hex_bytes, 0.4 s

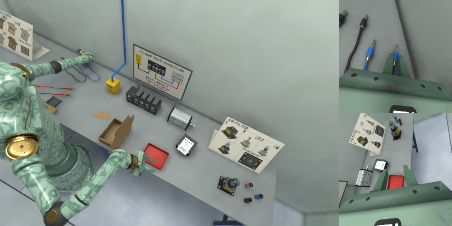R 70 889 252, 79 60 8, -13 30 -95, 42. L -623 1188 1284, -57 63 52, 68 1 73, 13. Base. Camera 2064, 14 83 54, 99 -17 0

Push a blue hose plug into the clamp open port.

8008008008008008009E39147F86EB7DB803804FFF800800800
